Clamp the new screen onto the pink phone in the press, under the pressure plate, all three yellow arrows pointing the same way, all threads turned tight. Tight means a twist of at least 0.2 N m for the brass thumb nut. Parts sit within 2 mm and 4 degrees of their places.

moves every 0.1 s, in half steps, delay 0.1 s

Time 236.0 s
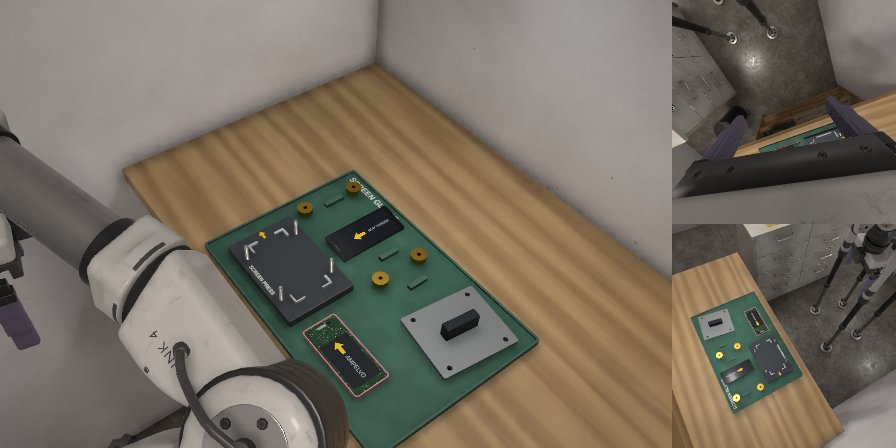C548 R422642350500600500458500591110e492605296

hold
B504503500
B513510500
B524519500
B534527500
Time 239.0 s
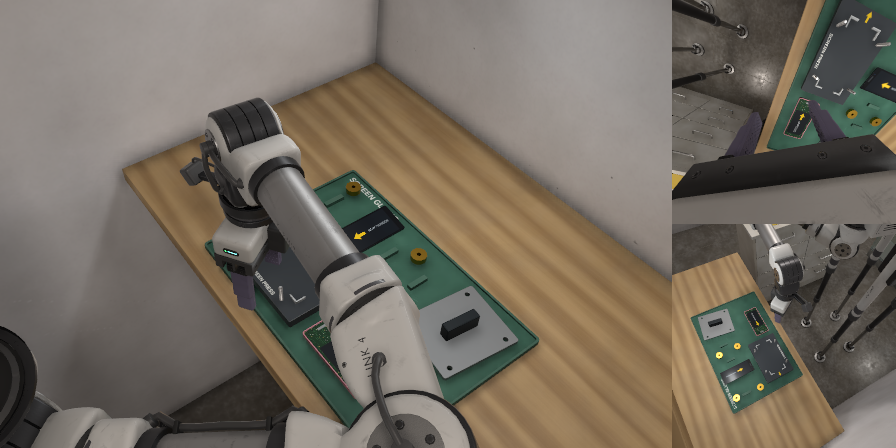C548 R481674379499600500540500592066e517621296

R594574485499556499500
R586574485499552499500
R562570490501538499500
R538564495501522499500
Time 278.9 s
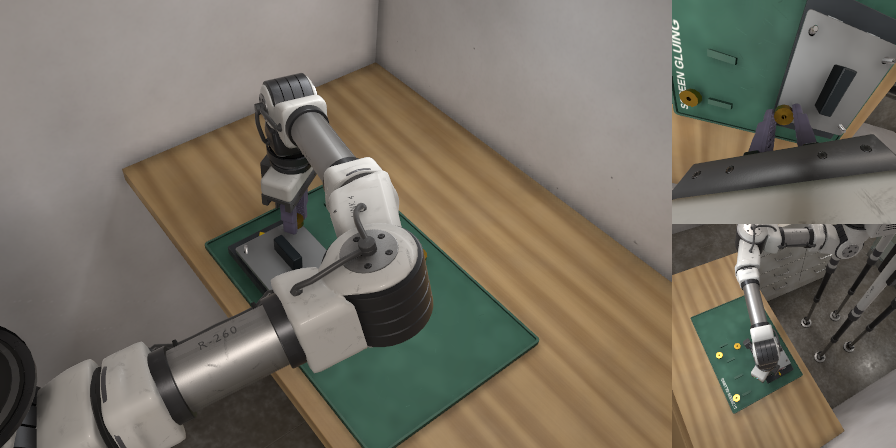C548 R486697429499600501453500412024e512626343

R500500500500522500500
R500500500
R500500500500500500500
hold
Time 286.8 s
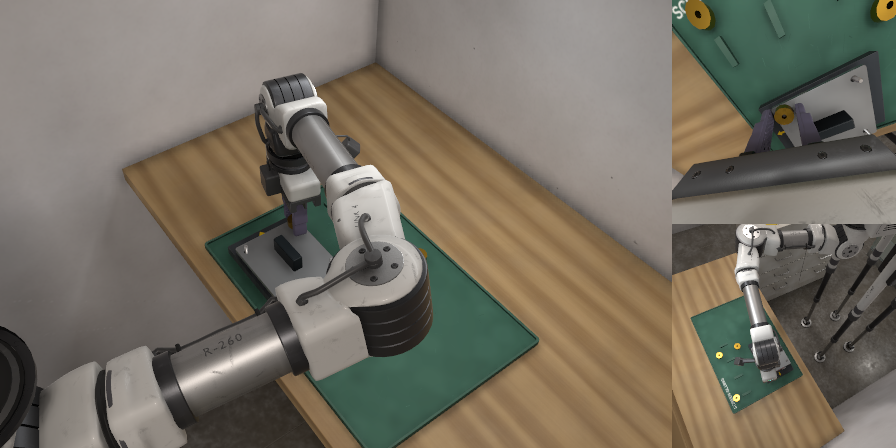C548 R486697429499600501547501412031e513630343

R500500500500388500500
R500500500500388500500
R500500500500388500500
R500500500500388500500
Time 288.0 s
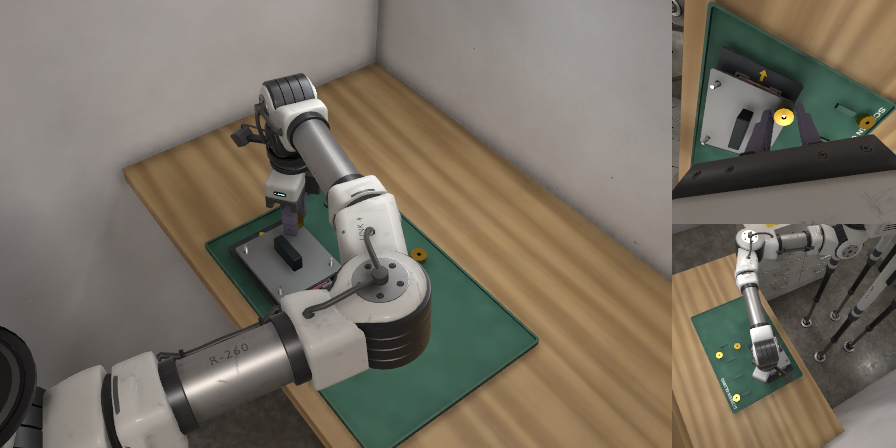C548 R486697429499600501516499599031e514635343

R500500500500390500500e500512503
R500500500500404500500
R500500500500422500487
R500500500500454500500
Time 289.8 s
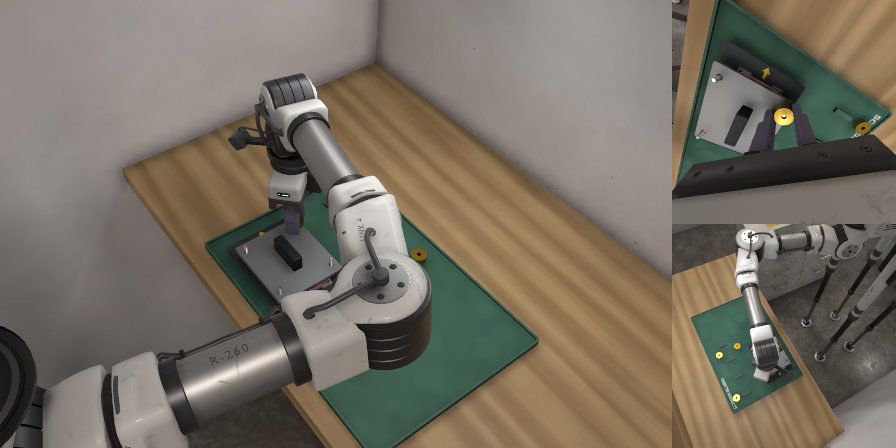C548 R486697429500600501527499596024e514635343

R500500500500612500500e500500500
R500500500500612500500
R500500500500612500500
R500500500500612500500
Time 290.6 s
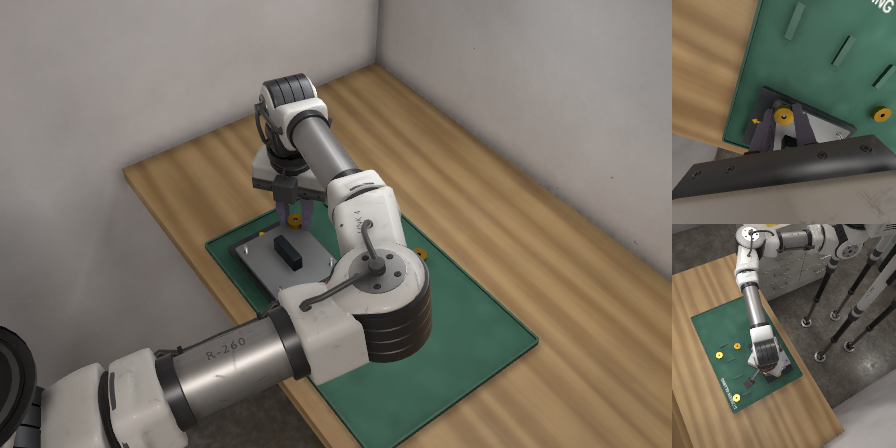C548 R486697429499600501593501464024e513632343

R500500500500612500500
R500500500500612500500
R500500500501612499500
R500500500501612499500
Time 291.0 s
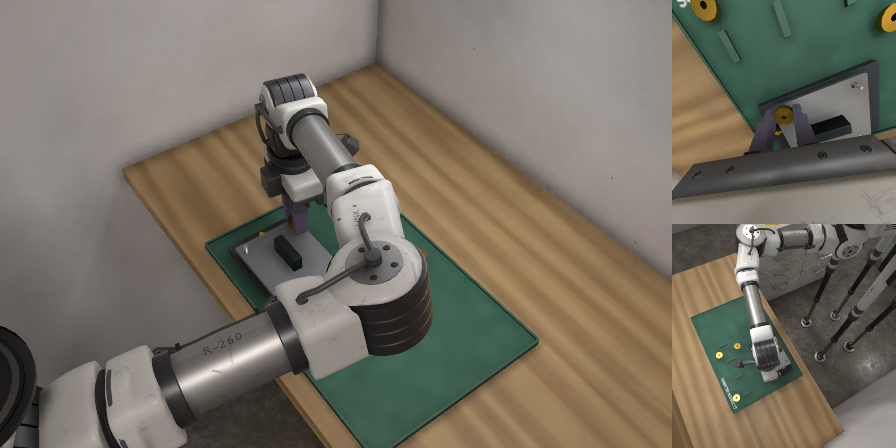C548 R486698429499600501536501407024e513630343

R500500500500612500500
R500500500500610500500e499496501
R500500500500596500500
R500500500500578500510
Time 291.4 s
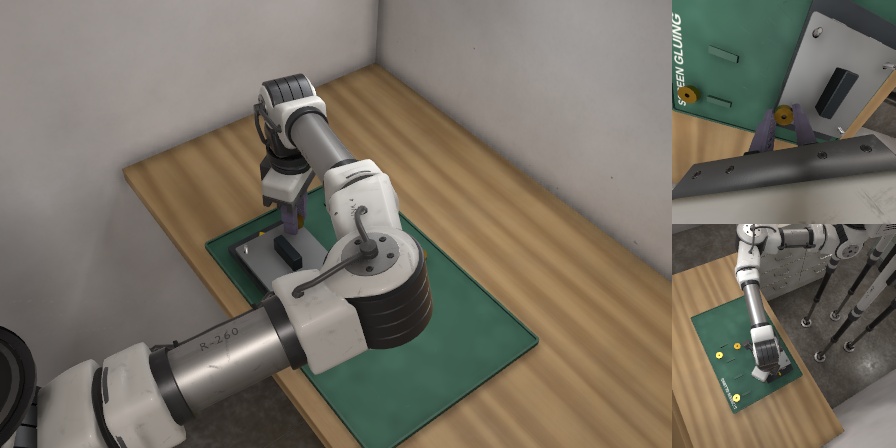C548 R486698429500600501457500410024e512627343

R500500500500548500507
R500500500500520500500
hold
hold
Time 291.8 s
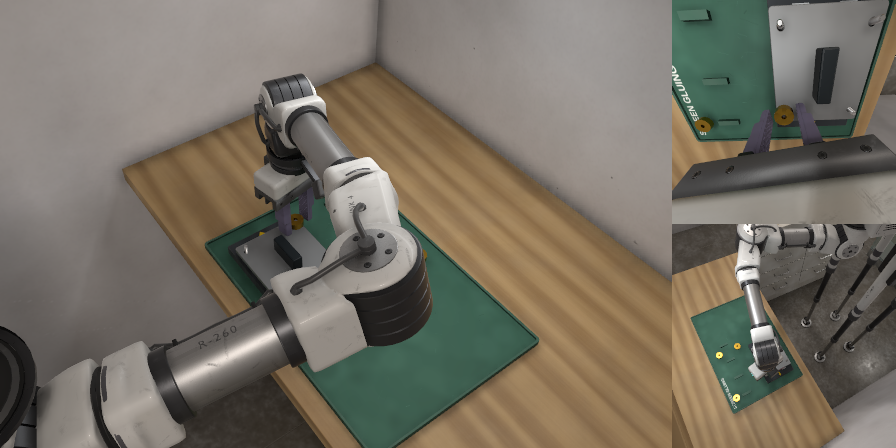C548 R486698429500600500432500427034e512626343

hold
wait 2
R500500500500470500500
R500500500500436500500
R500500500500410500500
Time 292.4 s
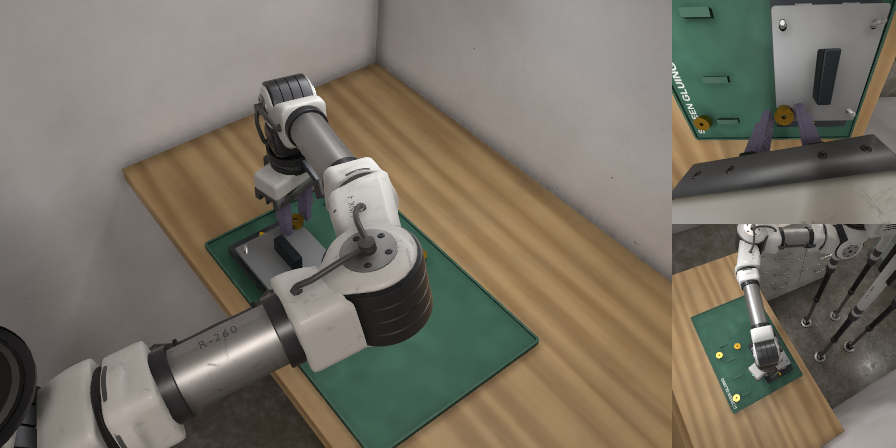C548 R486698429500600500439500421031e512626343

R500500500500396500500
R500500500500390500500
R500500500500390500500
R500500500500388500500
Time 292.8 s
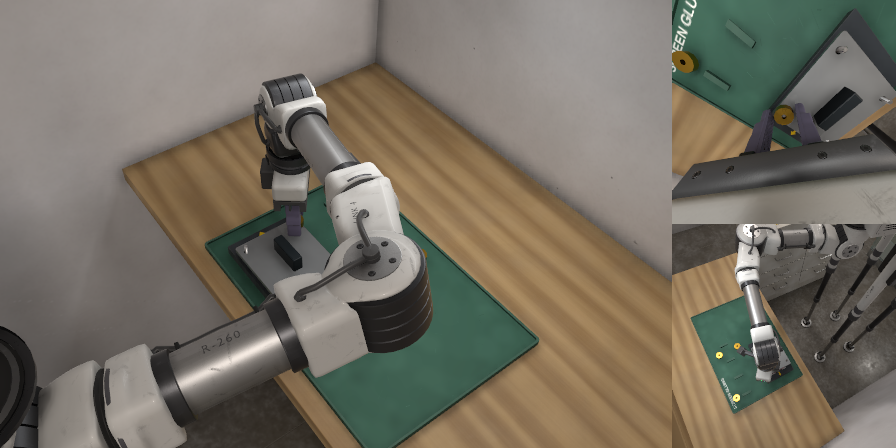C548 R486698429500600501507501400031e513629343

R500502500500388500500
R500502500500388500500
R500500500500388500500
R500498500500388500500
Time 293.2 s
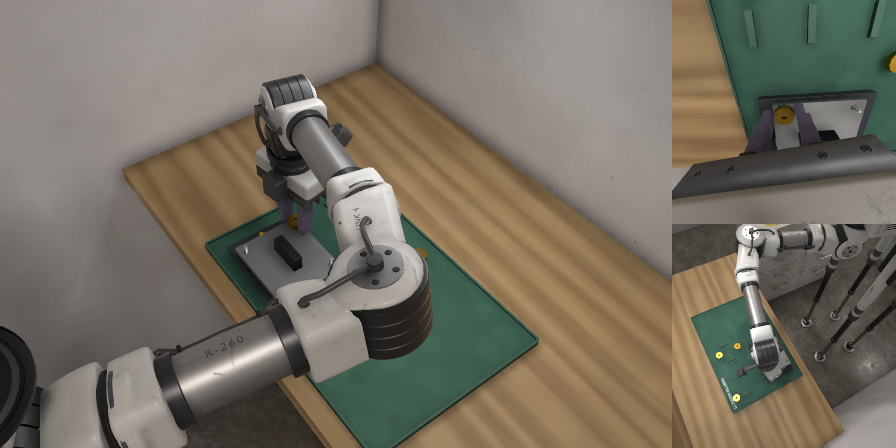C548 R486698429500600501579501438031e513631343

R500500500500388500500
R500500500500388500500
R500500500500388500500
R500500500500388500500e501518501
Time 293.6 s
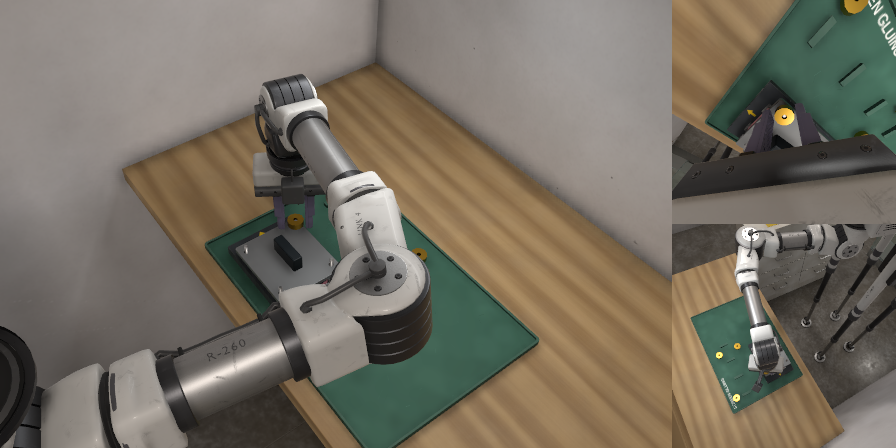C548 R486698429499600501599500517031e513633343

R500500500500388500500
R500502500500388500500
R500500500500388500500
R500500500500388500500
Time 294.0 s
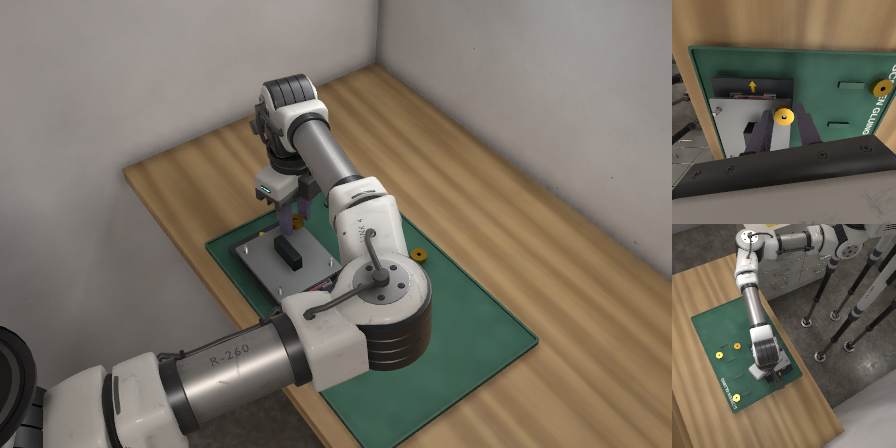C548 R486698429499600501554500584031e514636343

R500500500500388500500
R500500500499390499500
R500500500499392499500
R500500500500404500500
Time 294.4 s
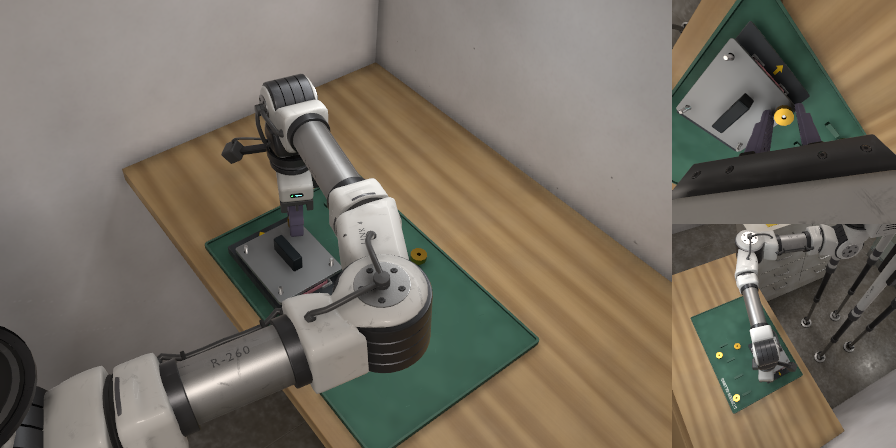C548 R486698429500600501474499597031e514637343

R500500500500422500487
R500500500500454500500
R500500500500480500500
hold
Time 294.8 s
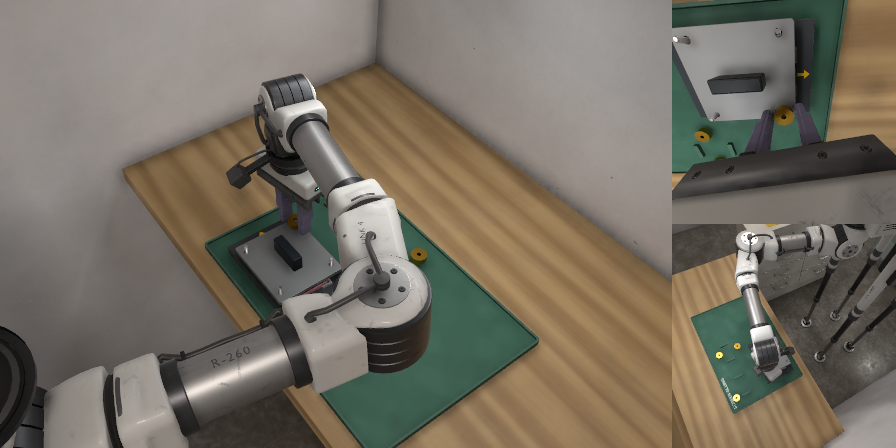C548 R486698429500600501427499568031e514637343

hold
hold
hold
hold
R500500500500536500500
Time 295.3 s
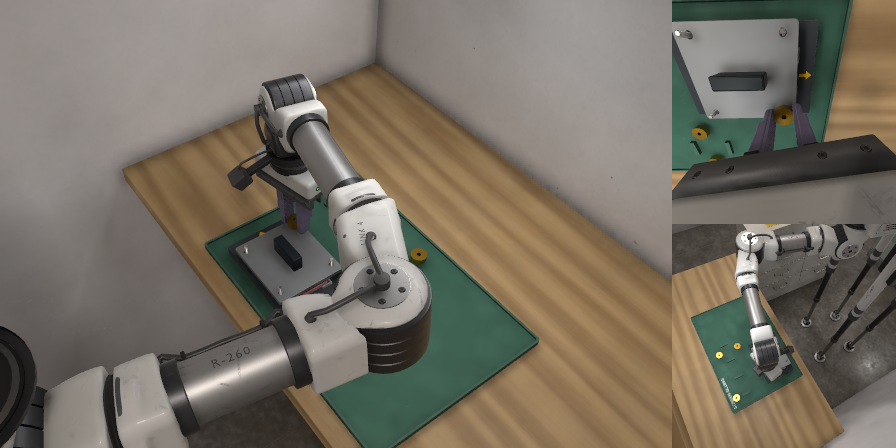C548 R486698429500600501425499566024e514637343

R500500500500574500500
R500500500500596500500
R500500500500606500500
R500500500500612500500e500502500
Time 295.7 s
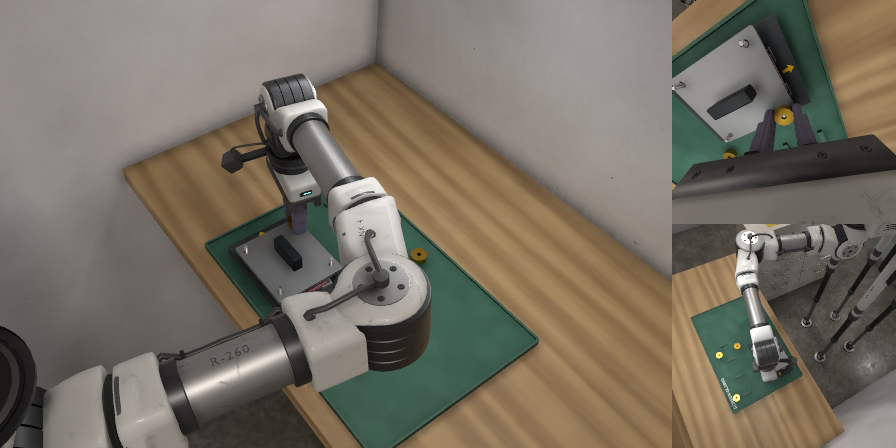C548 R486698429500600500471500596024e514636343

R500500500500612500500
R500500500500612500500
R500500500500612500500
R500500500500612500500
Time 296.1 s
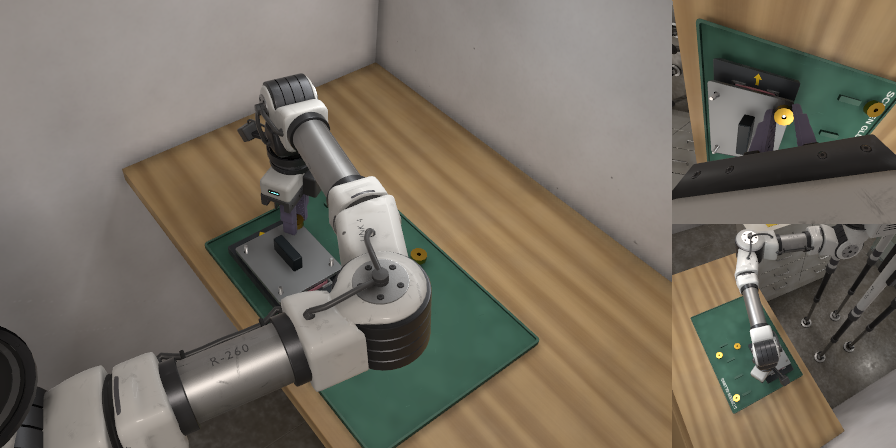C548 R486698429499600500551500586024e514636343

R500500500500612500500
R500500500501612499500
R500500500501612499500
R500500500500612500500
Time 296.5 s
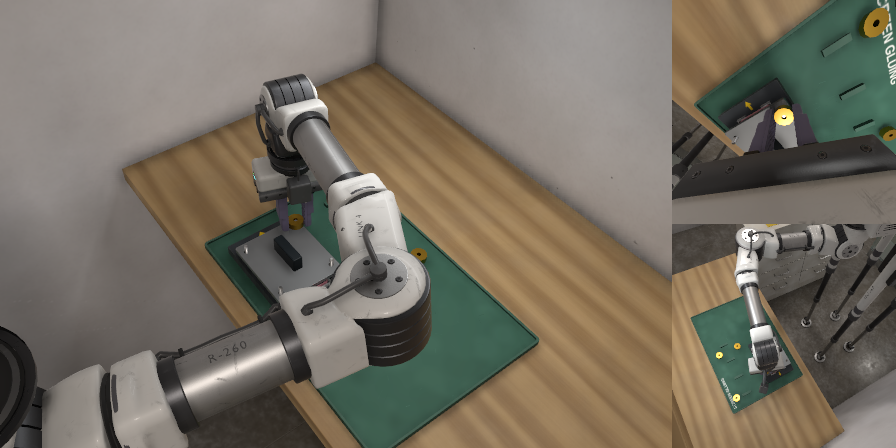C548 R486698429499600501598500520024e513634343

R500500500500612500500
R500500500500612500500
R500500500500612500500
R500500500500612500500e499494501
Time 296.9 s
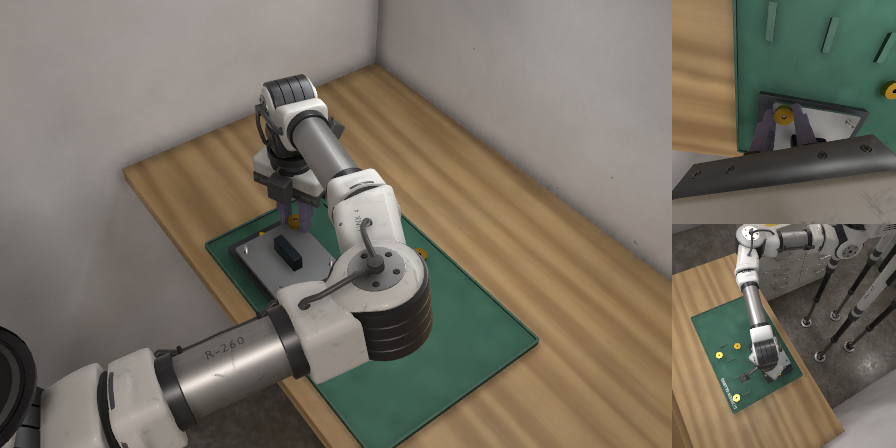C548 R486698429499600501581501441024e513632343

R500500500500612500500
R500500500500612500500
R500500500500612500500
R500500500500612500500
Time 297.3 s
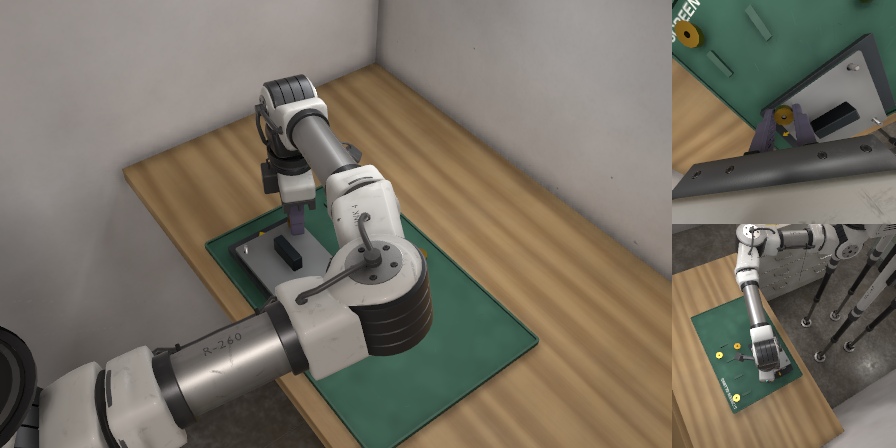C548 R486698429499600501511501401024e513630343

R500500500500610500500
R500500500500602500500
R500500500500586500500
R500500500500552500500
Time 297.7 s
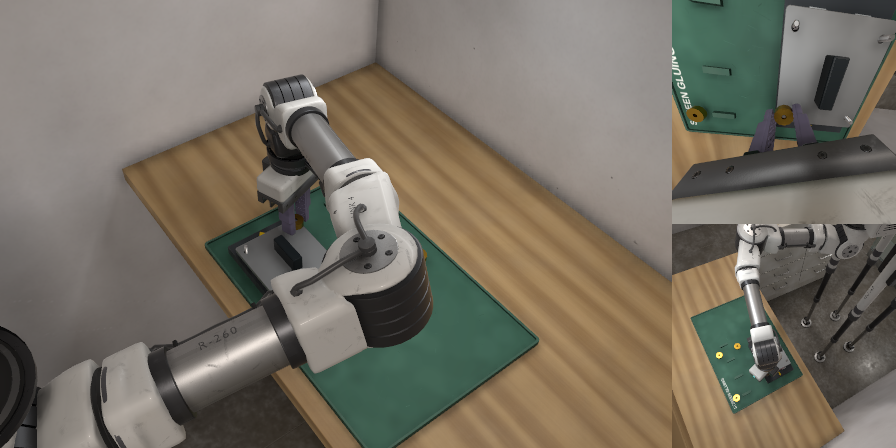C548 R486698429499600501438500422024e512626343

R500500500500520500500e500504503
hold
hold
R500500500500500500510
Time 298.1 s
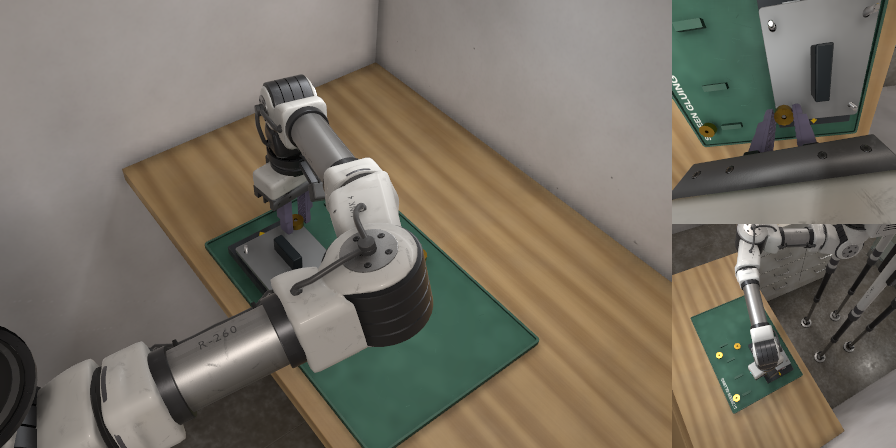C548 R486698429499600501426500432024e512626343

R500500500500500500507
hold
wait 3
R500498500
R500490500
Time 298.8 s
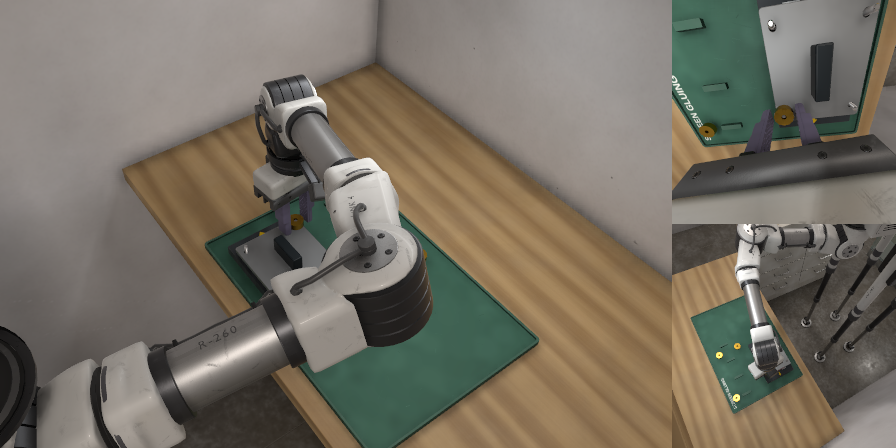C548 R486698429499600501426500432031e512626343

R501480501500498500504
R504468504500490500500
R509464511500478500500
R517476522500456500500
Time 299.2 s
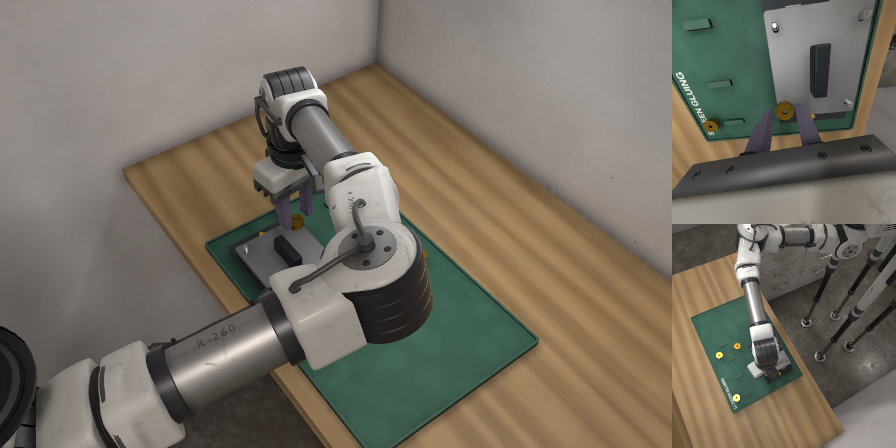C548 R486694430499600501429500430031e512624343

R525492529500434500500
R530500535500422500500
R533502537500416500500
R533500540501412499500
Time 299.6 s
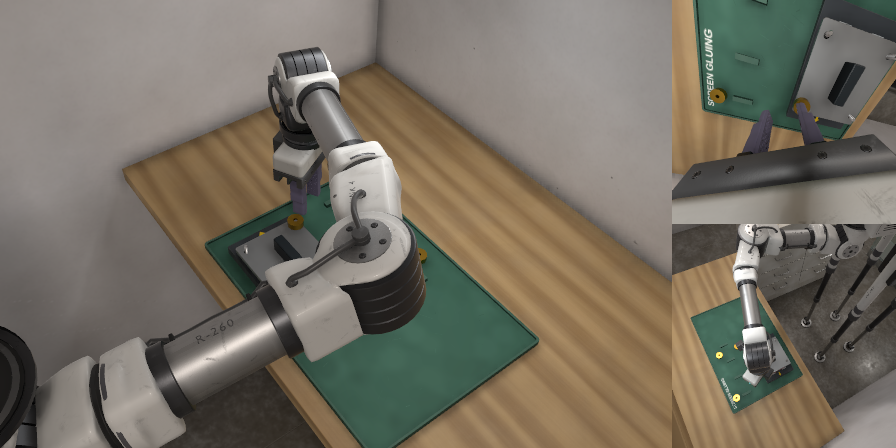C548 R491691435499600501465500406035e511626347

R533500540501412499500
R535500539500412500500
R535500539500412500500
R533500540501412499500
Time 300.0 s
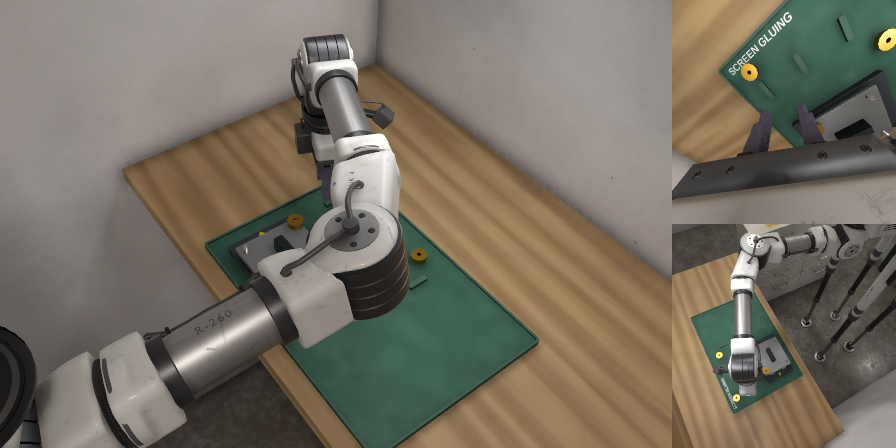C548 R499691444499600501529501404035e508630354

R533502540501414499500
R532510539501418499500
R529520533501426499500
R522534524501446499500
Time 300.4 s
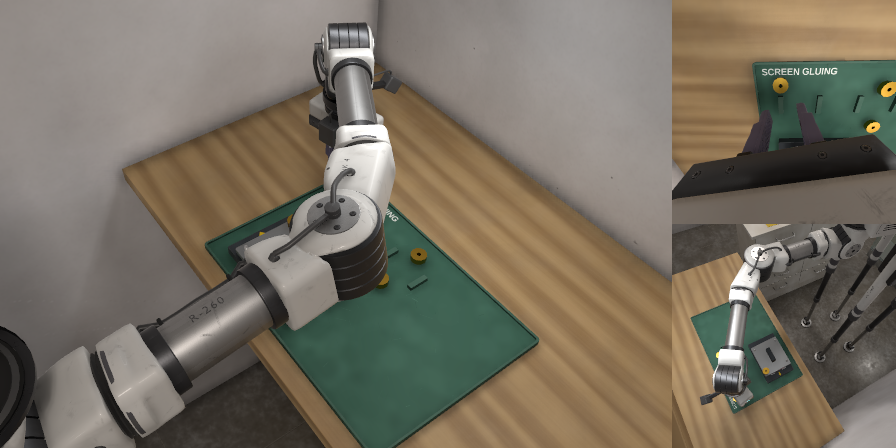C548 R506691453499600501580501440035e503633362

R513542515500466500500
R506534506500484500500
R501520501
hold
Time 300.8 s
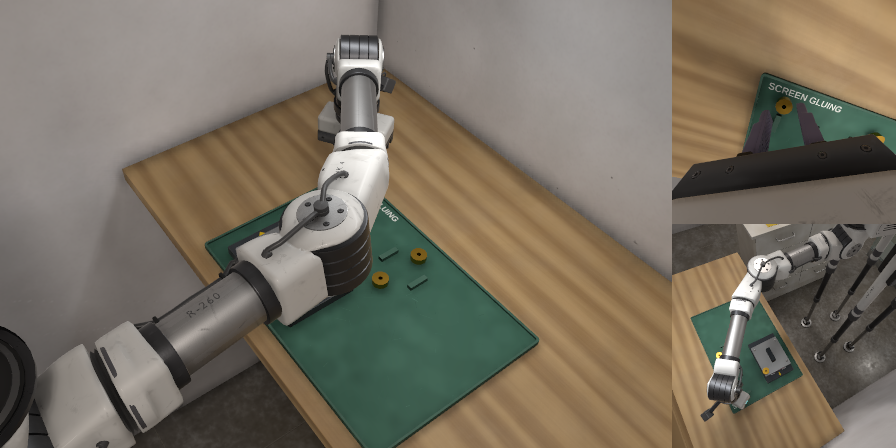C548 R509699456499600501594501465035e500638366

hold
hold
R500510500
R500518500
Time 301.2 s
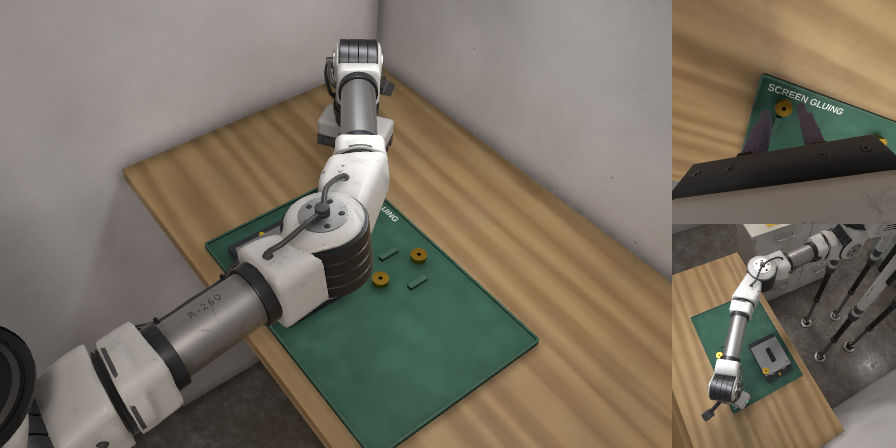C548 R509700456499600501594501465035e500638366

R500522500500498500500
R499520501
R500514500
R500508500
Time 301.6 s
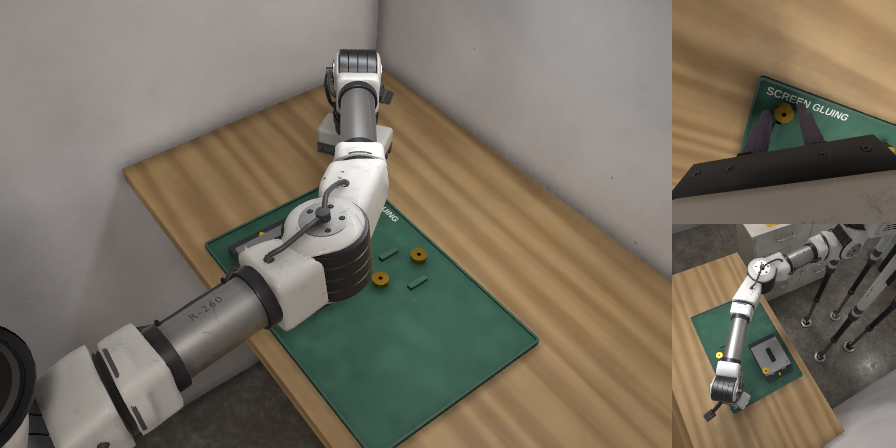C548 R509705456499600501594501466035e500640366

hold
hold
R500500500500500500483
hold
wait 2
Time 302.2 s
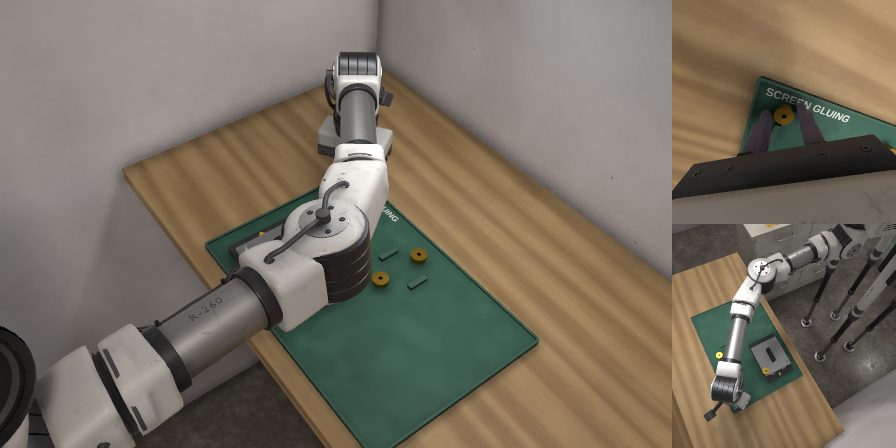C548 R509705456499600501594501466035e500641366

hold
hold
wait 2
R500488500
R497474497500496500500
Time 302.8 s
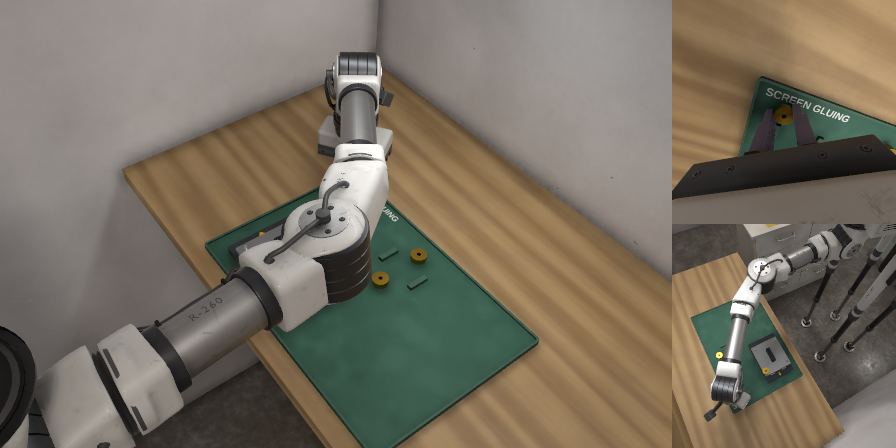C548 R509705456499600501594501466024e500641366

R493450487500478500500
R488432475500458500500
R484438459500434500500
R479456450500416500500
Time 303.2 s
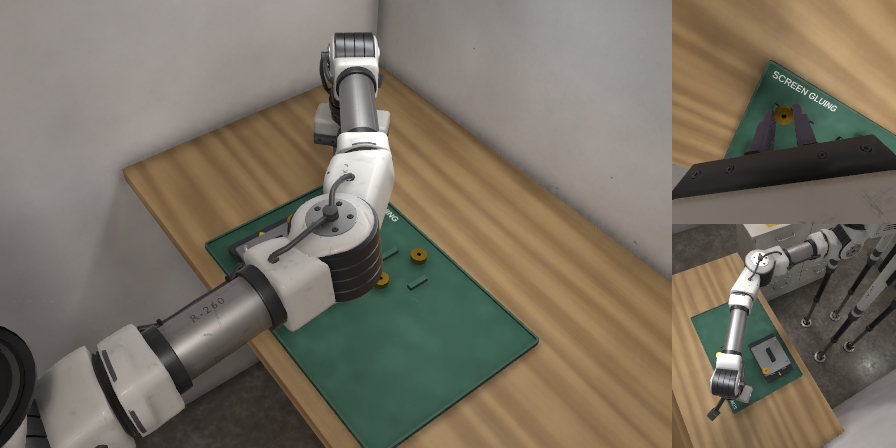C548 R507694453500600501599501487024e503636363

R476478447499408499500
R475492445497406500500
R473500444499406501500
R475502443499406501500
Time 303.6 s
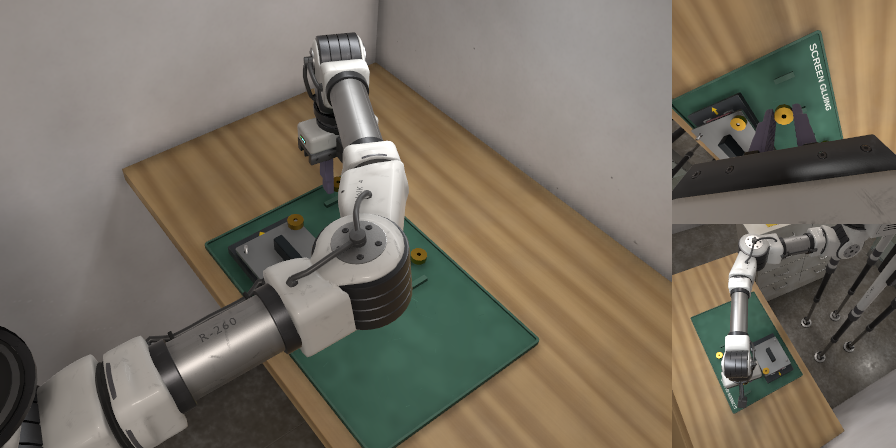C548 R502689441500600501585499553024e509632352

R475502443499404501500e523508450
R473500444499404501500e520510453
R473500444499406501500e519510451
R476500444500406500500
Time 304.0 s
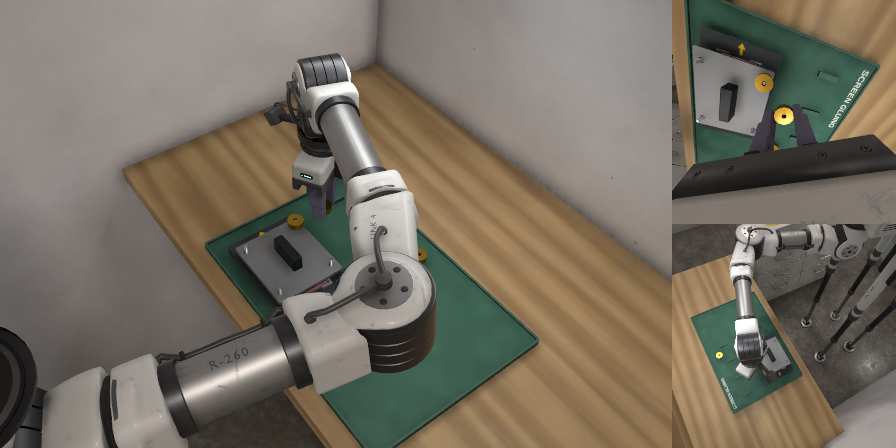C548 R496690428500600501529499596024e514633340

R476500444500406500500
R475500445499406501500
R473500444497404500500
R473500444497404500500
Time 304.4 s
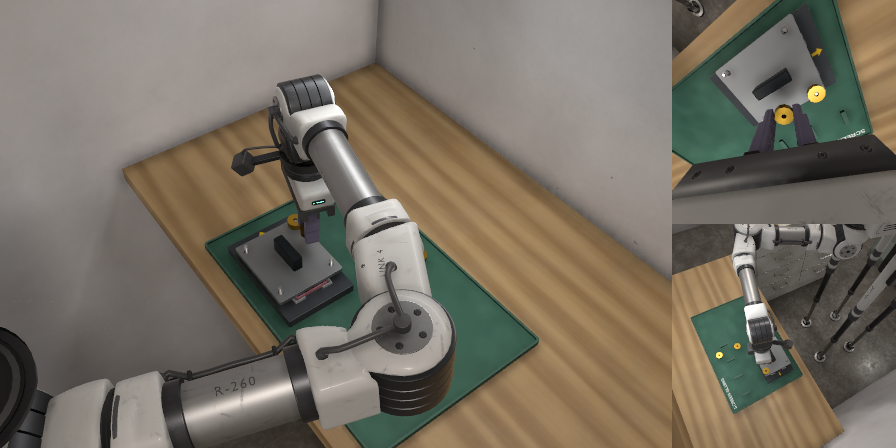C548 R491690416499600501460499592024e518634330

R473500444500406500500
R475500445499406501500
R476500447499408501500
R478500448500414500500
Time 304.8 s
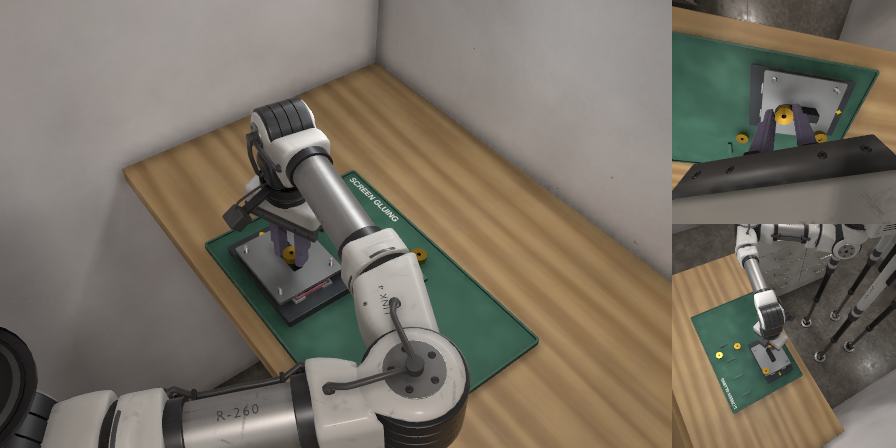C548 R485690404499600501410499544024e519636321

R482506461500434500500e505518469
R490514476499458501500
R494518489499480501500
R498516496
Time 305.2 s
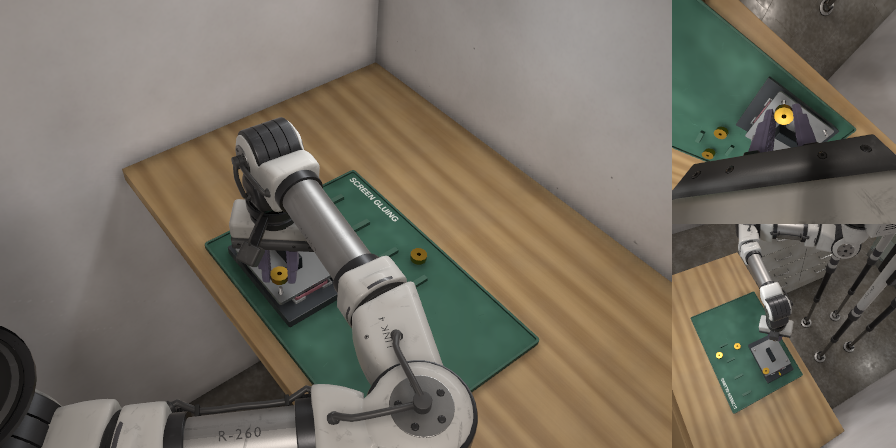C548 R482692397499600501400499502024e520639315

R500508500
hold
hold
R500502500
R501506501
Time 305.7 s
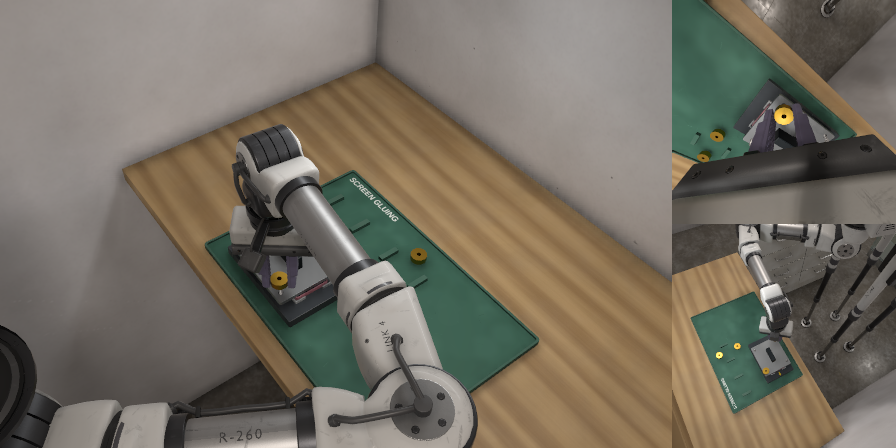C548 R482693397499600501400499502024e520640314

R501506501
R500506500
R500506500
R500506500
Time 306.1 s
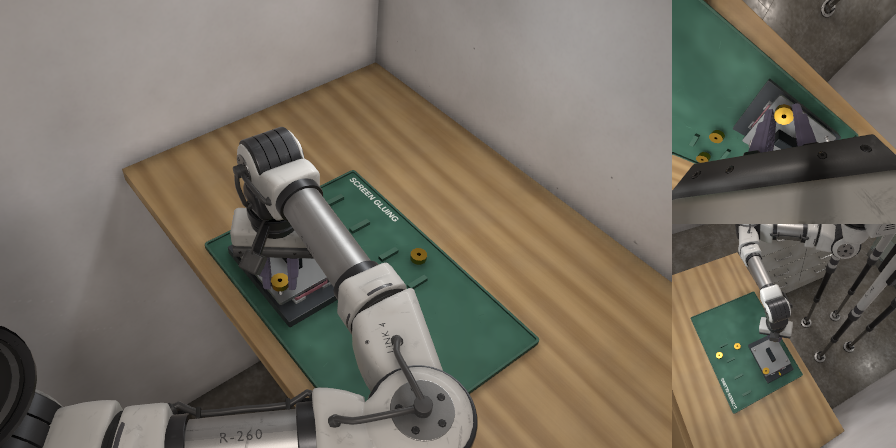C548 R482694397499600501400499502024e520640314

hold
hold
hold
R500504500
R500508500
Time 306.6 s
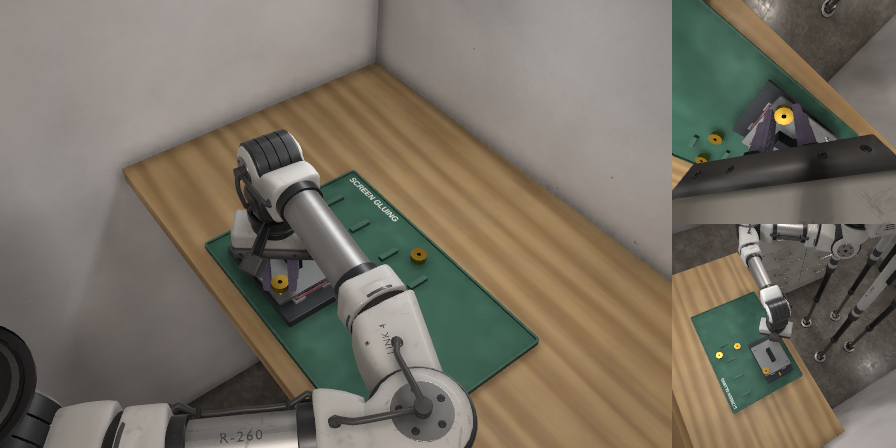C548 R482695397499600501400499502024e520641314

R500510500
R500508500501506499500
R500504500501540499500
R500504500499576499500
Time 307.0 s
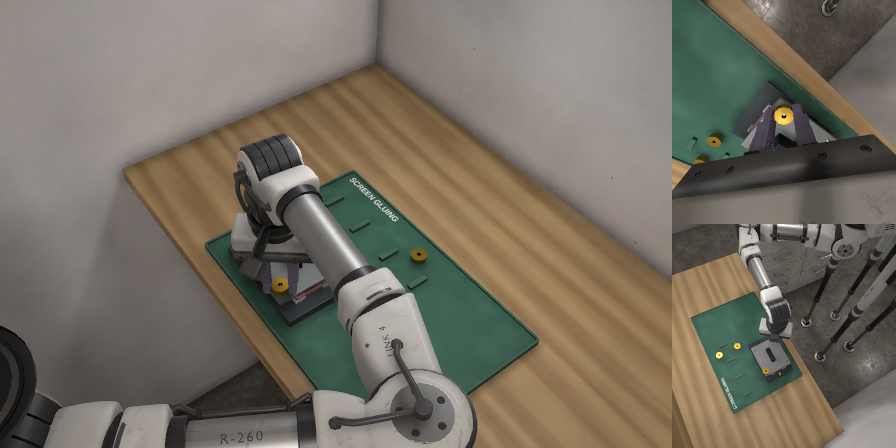C548 R482696397499600501400499503025e520641314

R500504500499600499500
R500504500500610500500
R500504500500612500500
R500504500500612500500e500500500
